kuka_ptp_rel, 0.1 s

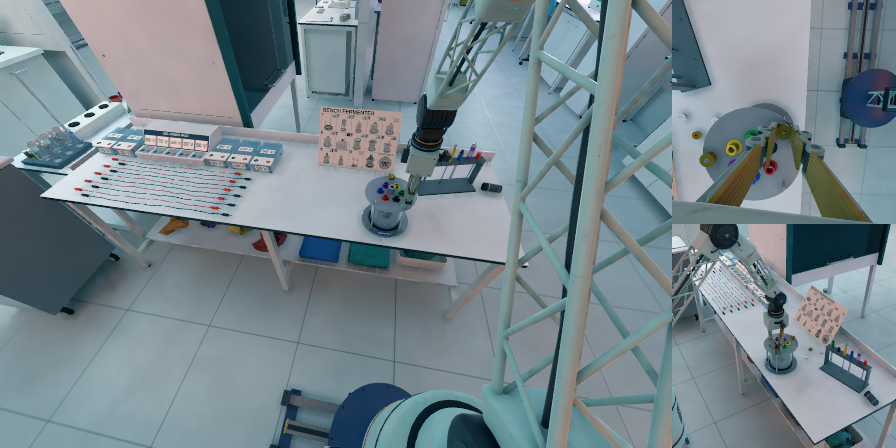R joints -6 40 111 -1 29 103, 747 72 206, 0 -1 -100, -99 11 0, 27. Torso joints 241. Base. Camera 55 223 865, 62 11 -78, 18 -98 0

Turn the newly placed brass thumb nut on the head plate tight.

PTP_REL {A1 -0.03, A2 0.13, A3 -0.32, A4 -0.06, A5 0.60, A6 8.76}
GRIP(11.1)
